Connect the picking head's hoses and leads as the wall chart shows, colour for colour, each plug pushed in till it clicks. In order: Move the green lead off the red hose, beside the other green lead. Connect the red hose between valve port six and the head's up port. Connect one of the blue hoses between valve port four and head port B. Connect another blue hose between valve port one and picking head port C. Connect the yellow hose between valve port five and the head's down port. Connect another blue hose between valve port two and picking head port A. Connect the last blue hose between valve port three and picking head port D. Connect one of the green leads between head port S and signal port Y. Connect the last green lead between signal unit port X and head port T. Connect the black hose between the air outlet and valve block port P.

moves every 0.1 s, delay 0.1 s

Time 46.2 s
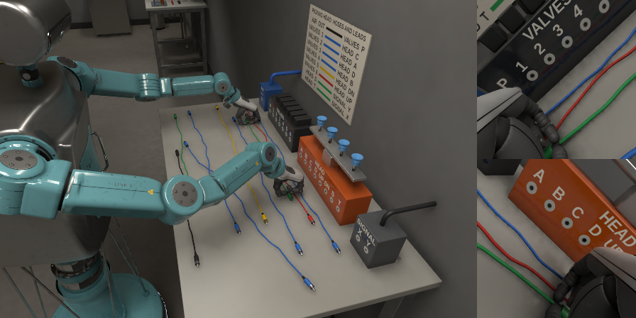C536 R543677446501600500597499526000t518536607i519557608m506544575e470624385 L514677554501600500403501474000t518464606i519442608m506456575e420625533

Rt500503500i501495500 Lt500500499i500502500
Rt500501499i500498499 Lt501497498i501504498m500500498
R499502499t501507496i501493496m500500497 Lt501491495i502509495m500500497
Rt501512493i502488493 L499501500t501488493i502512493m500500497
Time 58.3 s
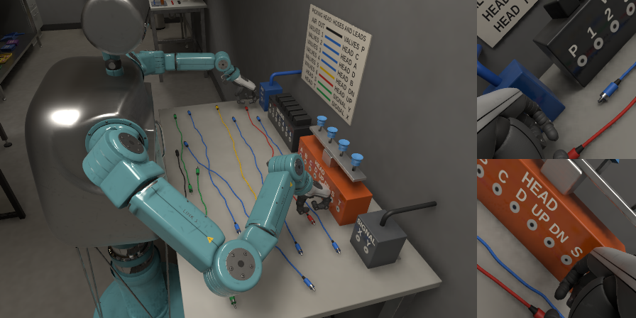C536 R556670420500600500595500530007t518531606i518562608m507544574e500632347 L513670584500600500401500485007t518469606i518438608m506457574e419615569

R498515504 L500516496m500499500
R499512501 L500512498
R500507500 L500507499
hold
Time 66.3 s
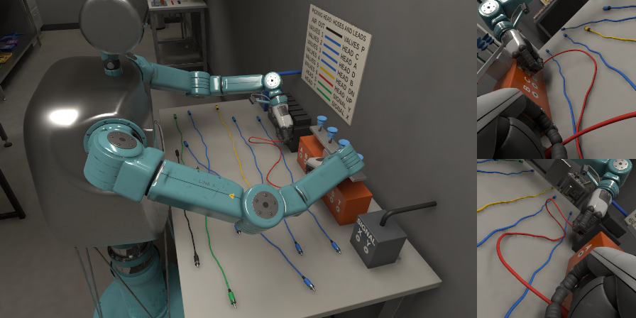C536 R560667446495600509483491598000t519538605i519552608m507545562e514623376 L544667506506599492463510592000t519462606i520448608m507455562e466627541

hold
hold
R503500500 L503500502
R499500500 L500500501
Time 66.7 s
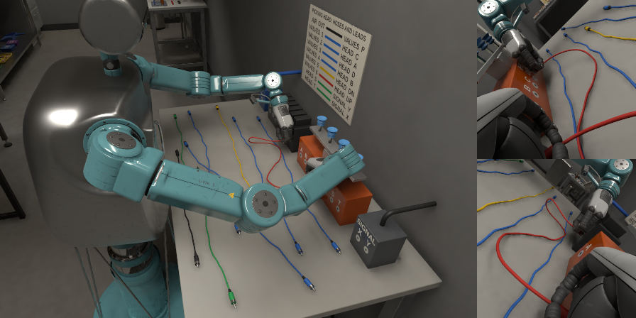C536 R560667446495600509483491598000t519538605i519552608m507545562e514622377 L545667506507599492463510592000t520462606i519447609m507455562e466626541

R498500500t500509495i502492494m500500502 L499500500t499490495i501509493m500501503
R497500500t499504499i500499498m499499507 L499500500t499496498i500502497m500502507
R494500499t499500501i500504500m499500507 L495500500t499501500i499496499m500500508
R489500498t499499501i499505500m500499509 L489500498i497496500m500499507
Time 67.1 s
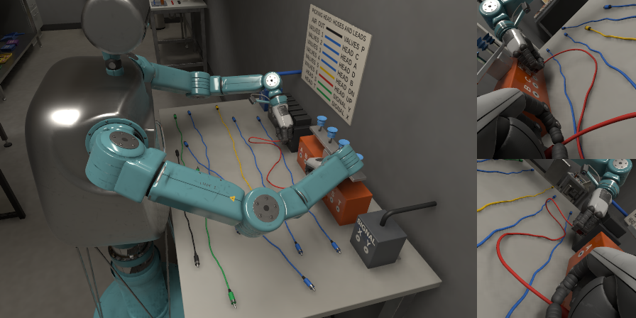C536 R559667445496600509484491598000t517538606i519554608m506544568e513624374 L544667506507599493462510592000t518462606i520445608m507457569e465627542

R485498497t500496501i499507500e496503482 L485498496t499505501i498493500m500500506
R484493496i499503500m500499504 L484493496t499504501i498496500
R485484494500501500500t500495500i499504500 L485484498500498501500t500505501i499495500m500500502
R487477492500504501500i500502500 L486476502500496501500t500503500i500498500e489491516
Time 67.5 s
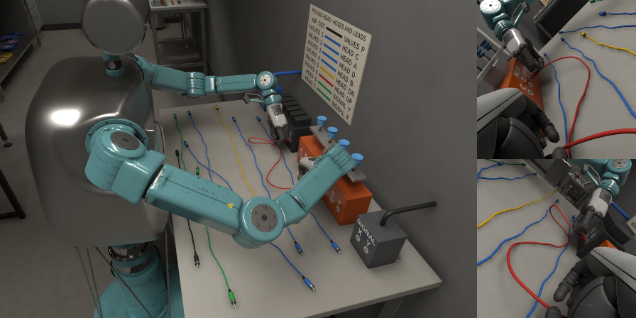C536 R553665444496600509484491598002t517534607i518560608m506543574e512624368 L538665505507599493462509592002t517466607i518440608m507457574e461629545

R492479488499510501500t500494501i499506500 L487479508500491502500t500506501i499494500
R497486485497515502500t501498500i500502500 L489486514500486503500t500502500i500498500
R499492484497517502500t500494500i499507500 L491492518501483504500t499507500i499493500
R500494483497518502500t500498500i500502500 L491495519501483503500t500502499i500498500
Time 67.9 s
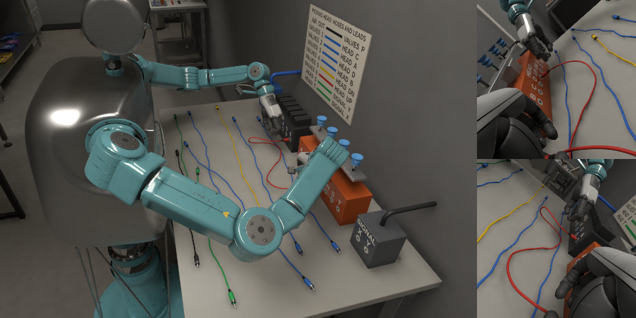C536 R550657439496600506500494600009t518530607i518564608m506543574e511623359 L533657509505600494448508585009t517470607i518436608m507456574e455626552

R501496483497518502500t499493500i499507500 L491496519501483503500t499507500i499493500
R501497483497518502500t500498500i500502500 L492497519501483503500t500502500i500498500
R501498483497518502500t499493500i499507499 L493498519501483504500t499508501i499493500
R501499483497518502500t500498500i500502500 L492499519501483504500t500502500i500498500
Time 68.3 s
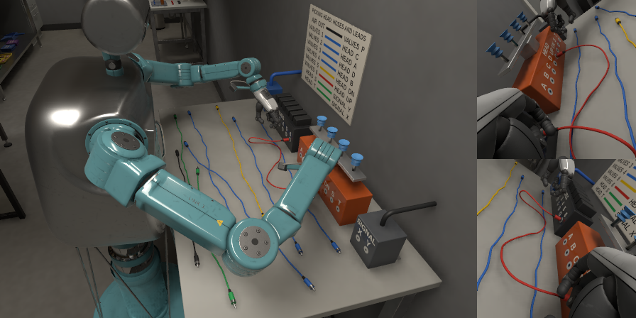C536 R551656432494600504526498597017t517524607i517570608m506543574e508622351 L529656517502600497428504570018t517476607i517430608m507456574e448624557

R501499483497518501500t498493500i499507500 L492498519501483503500t498507500i499494500
R501499483497518501500t500498499i500502500 L492498519501483503500t500502499i500498499
R501499483497518502500t499493502i499507502 L493499519501483503500t499507502i499493502
R501499483497518502500t500497501i500502500 L493500519501482504500t500503501i499498500
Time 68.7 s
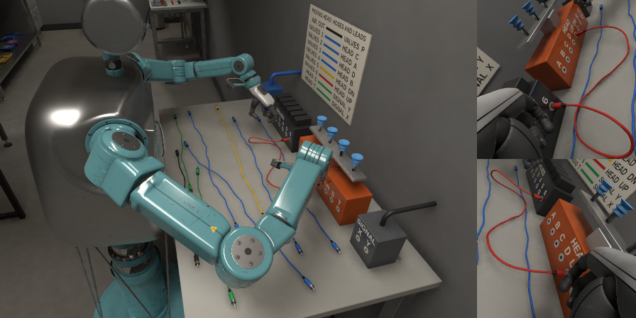C536 R551655424493600501550503586025t516519606i516575608m506543574e505620344 L526655525498600498413499550026t516481607i516425608m507456574e442622561

R501500483497517502500t499492506i499507506 L492500519501482504500t499507506i499493506
R501500482497517502500t499496505i499503503 L492500520501483503500t500504505i500498503
R501500482497518502500t499493508i499507509 L492500520501483503500t500506508i500493509
R501500481497518501500t500497505i500503505 L492500521501483503500t500503505i500497505
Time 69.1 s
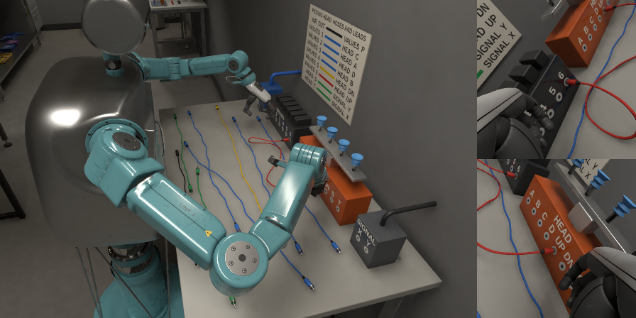C536 R552655417490600499571508570035t515512612i515582613m506543574e503619340 L522655533493600498404494526036t516488613i515419613m507456574e437620564

R501501480497518501500t500495507i500507510e496493491 L491500522501483504500t500505507i500493510
R501501479496518502500i500503505 L491500523501483504500i500497505
R502501478497518502500t500496506i500505506 L491501525502483503500t500505506i500494506
R502501476497517502500t499496504i500500502 L490502526502483503500i500500502
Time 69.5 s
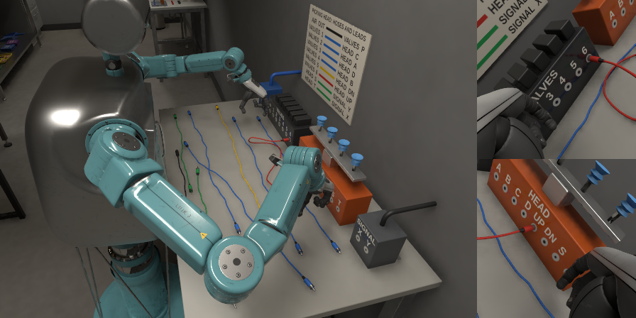C536 R552655408487599497586512549045t515506620i515589623m506543574e501617336 L518655542489599497401489501045t516494620i515411623m507456574e432618566

R501502473497516502500t499494503i500505502 L489503528501484503500t499506503i500495502
R501503472497515501500t500498502i500500501 L488504528501486503500t500501502i500500501
R501504474498511501500t502494501i500506501 L489504526501490502500t501506501i500494501
R502504479499506501500t501491500i501509500 L492504521501494501500t500509500i500491500
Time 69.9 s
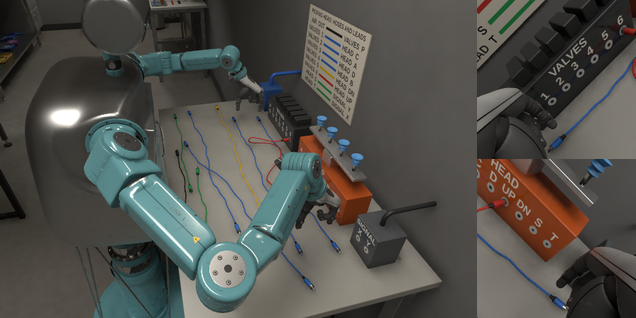C536 R553656397485599497595515528051t515501624i515593625m506543574e498616331 L514656554486599496403485479052t515499624i515407625m507456574e428616568

R501503487t500487498i500512498 L495503512t500513498i500488498
R500501496499500500500
Rt500495499i500503499
hold
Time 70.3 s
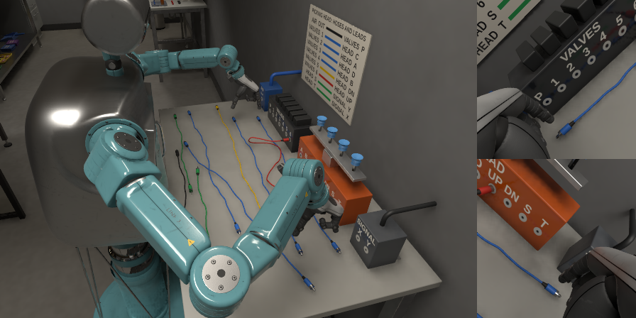C536 R553657392484599496596516524069t515489623i515603625m506543574e495615328 L512657558485599495404485476070t515511623i515395624m507456574e424614569

Lt500501500
hold
hold
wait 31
R506509500 L505509501
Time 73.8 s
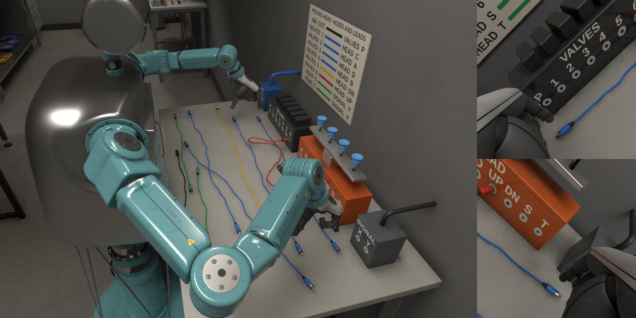C536 R553657393484599496596516525071t515488623i515605624m506543574e495615329 L512657558485599496404485476072t515512623i515395624m507456574e424614569

R511518500 L510517501
R512524500500501499500 L511524501
R510524500 L508524501
R505521500 L504521501e504505497
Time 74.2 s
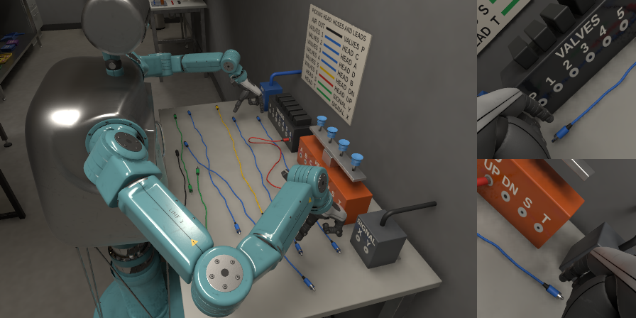C536 R556663393484599496596516524071t515488623i515605624m506543574e496617330 L515663559485599495404484476072t515512623i515395624m507456574e427618567

R501516500 L501516500
R495509499 L495509499500499500500
R489503497 L488504497
R485500496 L484500496
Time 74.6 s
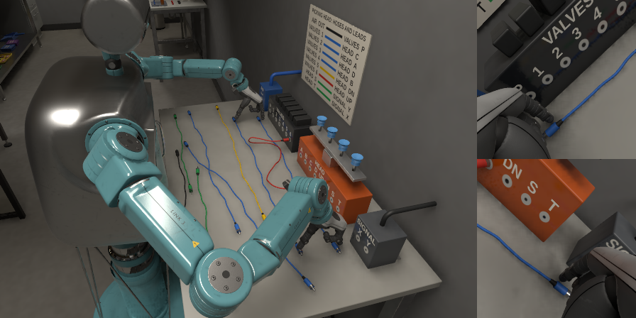C536 R557670392485599496596516524071t515488623i515605624m506543574e495620331 L515670558485599495404484476072t515512623i515395624m507456574e427619567

R486500497 L484499496
R492499498 L490500498
R497499499t500503501i500497501 L497499499t500497501i500503501
R502493500500499500500 L502493501500500500500
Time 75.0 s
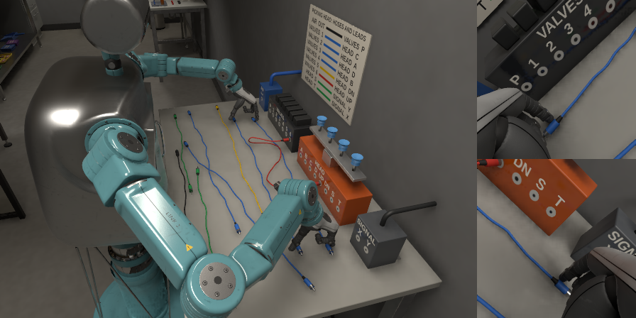C536 R552670391485599496596515524071t515488623i515605624m506543574e492619328 L509670557485599496404484475072t515512623i515395624m507456574e422617568

R505487500501498499500t500506501 L504486502501500499500t500493501i500508501
R509485499501498497500t500509501i500494501 L507485505501500497500t500492501i500509501
R512487498501497495500t500512500i500491501 L509487507501500495500t500491500i500509500
R515490498502496494500t500511497i500488498 L511490509501500494500t500491499i500511494
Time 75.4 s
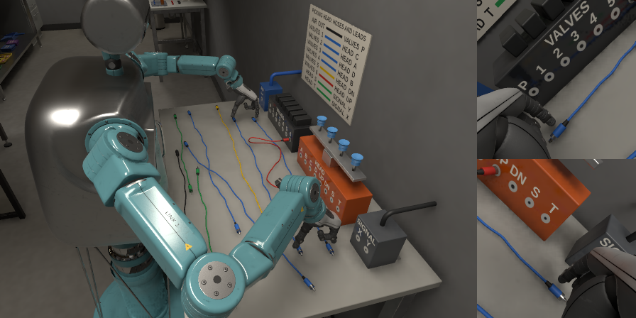C536 R554666391487599497596513526062t516495625i515601625m506543574e493617327 L511666558487599496404486475061t515505624i515403625m507456574e422616568

R516493497502495494500t500510491i500490494 L513493510502500494500t500490494i500513487
R517496497502495493500t500512484i500490488 L514496510502500493500t500488487i501513484
R516497497502496493500t500510485i501489484 L513498509502500493500t500488484i501510488
R510499498t500510490i501489488 L507499506t500490487i501510494
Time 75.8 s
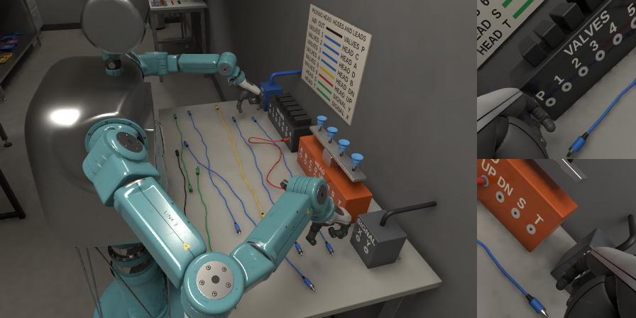C536 R561663390496600499595504532039t516510617i515585620m506543574e492616327 L517663562496600499403496475039t516492619i515420613m507456574e423616568

Rt501511496i501490494 Lt501489493i501510498
Rt501510499i501490499 Lt501490498i501511500
Rt501510500i501489500 L500500500t502489499i501505500
Ri501495500 Lt501492500i500504500
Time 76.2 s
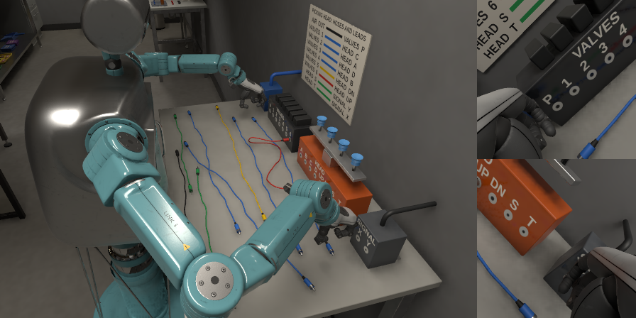C536 R564662390500600500594500534019t517523607i517571608m506543574e492616326 L519662564499600500403499475019t516478607i517432607m507456574e423616568

Ri501496500 Li500502500
Rt500494499i501497499 Lt499505499i501505499m500501499
Rt500499498i501492497m500500498 Lt499504500i500501500m500501500
Rt501501500i500499500m500501500 Lt500499500
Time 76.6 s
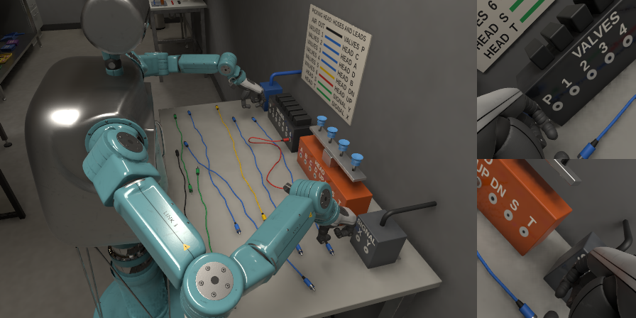C536 R563662390500600500594500534010t517528607i518564608m506543574e492616326 L519662564499600500403499475010t517472606i518436608m507456574e423616568

Rt500503500 Lt501495499i501503499m500500499
Rt500501500i500502501 Lt501490497i501509496m500500497
R500503503500501500500t500502499i500497499m500500499 L502504498500499499500t501498500i500499500m499500500
R499510508500503500500t500502500i499500500m500500501 L504510493500496499500t500500501
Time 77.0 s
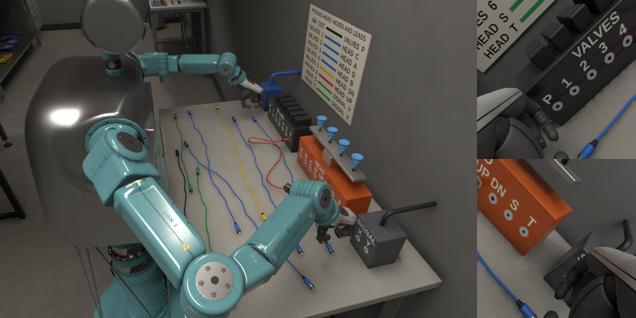C536 R563662390500600500594500534009t517529606i518563608m506544574e492616326 L519662564499600500403499475006t517469605i519441606m507457573e423616568

R499517511500505500500t500501500i499500500 L505517489500493500500i499495503
R499522513500506500500t500501501i500502501m500500501 L506522488500492500500
R499523511500506500500t500501500e504511509 L506524490500493500500
R499522508500504500500 L504522492500495500500
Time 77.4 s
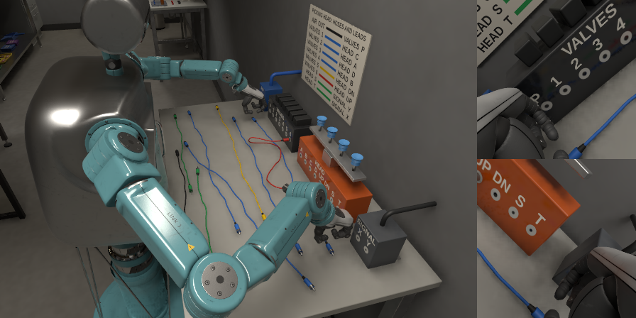C536 R563668394500600500596500528007t517531606i518563608m506544574e494621330 L521668560500600500406500467007t518469606i518437608m506457574e426621566

R500517505500503499500 L502518495
R499514503 L501513498501499500500
R499509502 L500509499
L500504500500499500500
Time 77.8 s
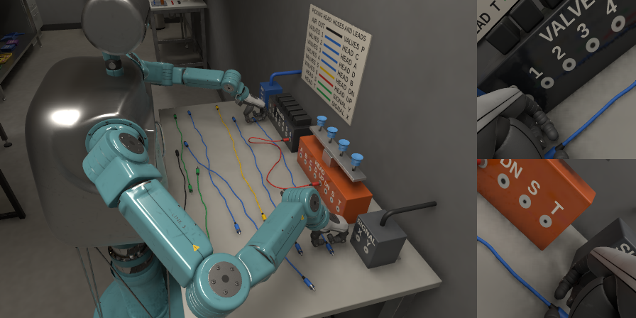C536 R563676396500600500597500523007t517531606i518563608m506544574e494624332 L522676558500600500407500462007t517469606i518437608m506457574e427625564

L500501500
hold
Rt500505500i500495500 Lt500495500i500505500
hold
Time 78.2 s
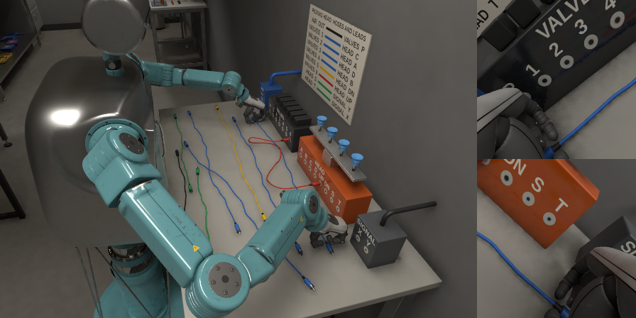C536 R563677396501600500597499523007t517531606i518563608m506544574e494625332 L522677558500600500408500462007t517469606i518437608m506457574e428626564

Rt500504500i500495500 Li501505500
Ri501495500 Li501505500
Rt500501500i501495500 Lt500499500i501505500
Rt500501500i501495500 Lt500499500i500505500
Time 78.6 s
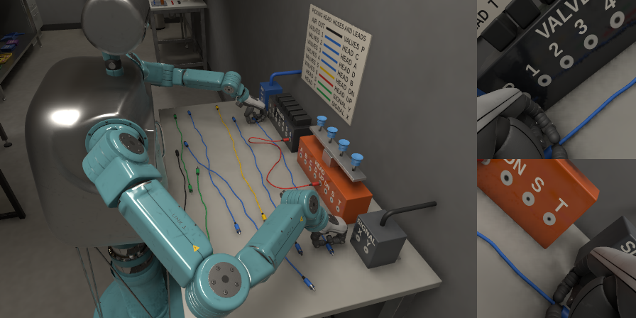C536 R563677396501600500597499523000t517536606i519557608m506544574e494625332 L522677558500600500408500462000t517464606i519444608m506457574e428626564

Rt500502500i500497500 Li499500500
Rt501503498i501495497m500500499 Lt501498498i501503498m500499499
R500501500t501508495i501491494m500500497 Lt501493495i502508495m501500497
Rt502513492i503487491 Lt501489493i502511493
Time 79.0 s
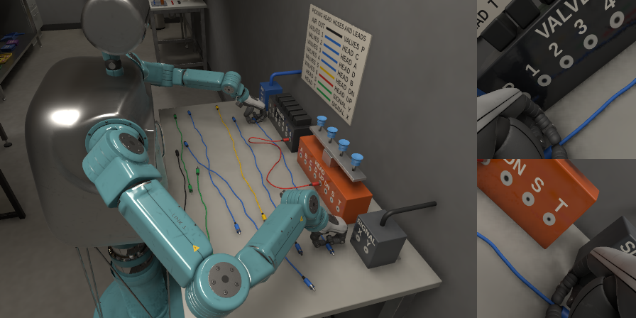C536 R563677396500600500597499523000t518537606i519554608m506544574e494625332 L522677558500600500408500462000t518464606i519446607m506457573e428626564

R500500500m500500497 Lt501489494i501512493m500500497
R500499500t501512494i502489493m500500497 L500499500t501493497i500508496m500500497
R500498500m500500497 L500498500t501496499i499504498m500500497
Ri502489493m500500497 L500498500i500505498m500500497
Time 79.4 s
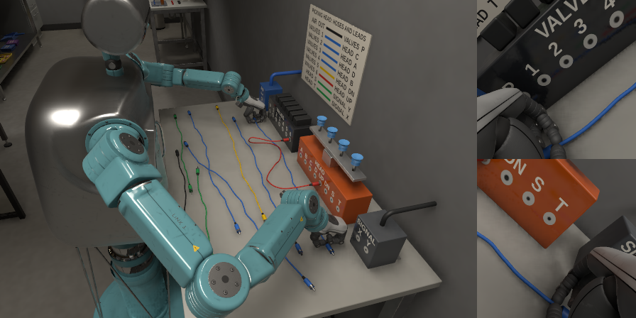C536 R563677396500600500597500523000t518538605i520552607m506544569e494625332 L522677558500600500408500462000t517463605i519448607m506457569e428626564

R500495500i502488493m500500497 L500495500m500500497
R499489501500499500500 L500489499500501500500t501495498m500500497
R497482504500498500500m500500497 L500482495500503500500
R495476507500496501500 L500476491500505500500m500499498
